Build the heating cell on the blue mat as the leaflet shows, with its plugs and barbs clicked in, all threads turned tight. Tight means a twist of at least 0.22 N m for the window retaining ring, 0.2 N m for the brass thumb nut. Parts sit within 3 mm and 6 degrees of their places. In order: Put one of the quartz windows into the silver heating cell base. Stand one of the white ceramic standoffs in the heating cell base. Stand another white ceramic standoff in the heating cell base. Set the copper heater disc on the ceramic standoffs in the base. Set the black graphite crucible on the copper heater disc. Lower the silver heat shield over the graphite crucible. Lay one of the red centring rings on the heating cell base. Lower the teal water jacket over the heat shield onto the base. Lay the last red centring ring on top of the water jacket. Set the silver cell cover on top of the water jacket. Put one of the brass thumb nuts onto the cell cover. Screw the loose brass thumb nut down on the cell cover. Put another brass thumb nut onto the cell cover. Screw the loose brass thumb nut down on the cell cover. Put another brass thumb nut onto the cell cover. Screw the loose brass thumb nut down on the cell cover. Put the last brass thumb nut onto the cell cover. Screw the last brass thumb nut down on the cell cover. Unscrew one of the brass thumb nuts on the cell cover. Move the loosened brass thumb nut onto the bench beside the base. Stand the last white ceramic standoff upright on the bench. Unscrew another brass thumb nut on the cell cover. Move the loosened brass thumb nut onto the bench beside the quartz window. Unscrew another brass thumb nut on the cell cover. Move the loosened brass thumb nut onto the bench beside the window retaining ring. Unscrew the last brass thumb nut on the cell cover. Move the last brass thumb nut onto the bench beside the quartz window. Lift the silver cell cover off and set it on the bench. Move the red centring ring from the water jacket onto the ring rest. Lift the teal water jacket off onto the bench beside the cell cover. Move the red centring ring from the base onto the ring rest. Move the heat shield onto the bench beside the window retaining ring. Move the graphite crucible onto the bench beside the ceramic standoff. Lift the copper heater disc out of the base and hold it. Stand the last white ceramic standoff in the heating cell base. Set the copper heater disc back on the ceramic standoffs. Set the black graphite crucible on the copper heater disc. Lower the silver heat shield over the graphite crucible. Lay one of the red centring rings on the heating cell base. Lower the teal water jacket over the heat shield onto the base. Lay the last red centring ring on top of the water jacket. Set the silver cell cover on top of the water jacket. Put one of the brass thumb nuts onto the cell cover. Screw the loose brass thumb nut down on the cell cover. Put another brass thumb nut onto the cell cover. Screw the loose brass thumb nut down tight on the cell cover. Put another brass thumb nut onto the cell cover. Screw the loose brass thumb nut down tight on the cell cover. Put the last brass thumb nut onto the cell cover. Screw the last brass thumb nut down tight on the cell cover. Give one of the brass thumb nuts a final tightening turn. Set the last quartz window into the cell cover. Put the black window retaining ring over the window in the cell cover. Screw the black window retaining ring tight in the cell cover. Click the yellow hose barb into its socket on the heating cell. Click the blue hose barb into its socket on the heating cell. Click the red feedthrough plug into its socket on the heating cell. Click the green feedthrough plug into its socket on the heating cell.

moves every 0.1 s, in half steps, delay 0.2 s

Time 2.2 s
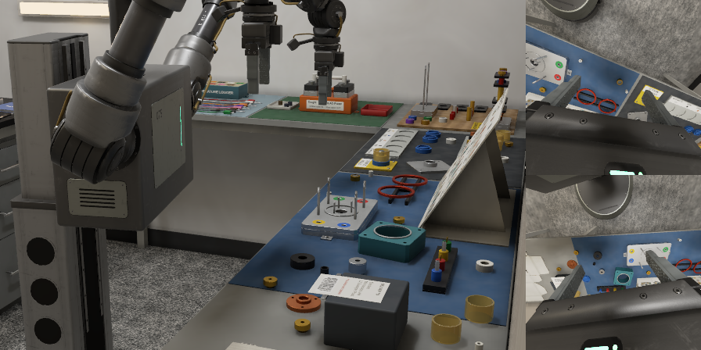C516 R500561615500600500518500598110e470492555 L542586721500600500518500598110e483510744

hold
hold
hold
hold
L499498502498500499500
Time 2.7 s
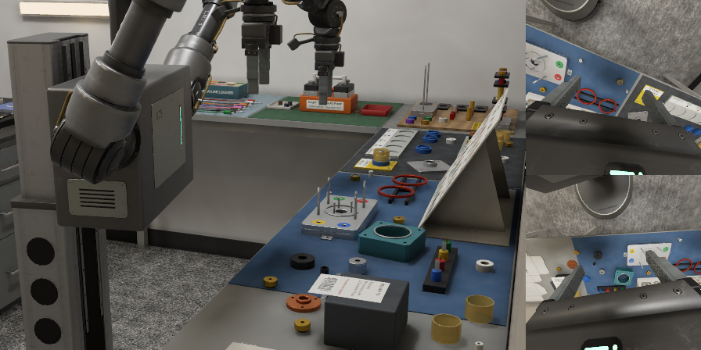C516 R500561615500600500518500598110e470492555 L542586720500600500518500598110e483510743

L497498507
L495500513497498497500
L494500515495498496500e478506517
L492500518493498495500e472506521
L491502522492498494500e469510524
L490502524490498492500e465516531
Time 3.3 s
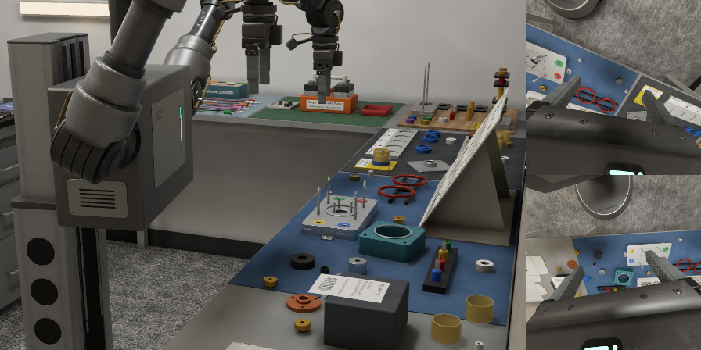C516 R500561615500600500518500598110e470493555 L541586723502600497517503598110e479511747

L489504526489498491500e462520534
L489508526486498492500e459522535
L487510525486498492500e459528537
L486512523485498489500e458534539
L487516521483500489500e455542542
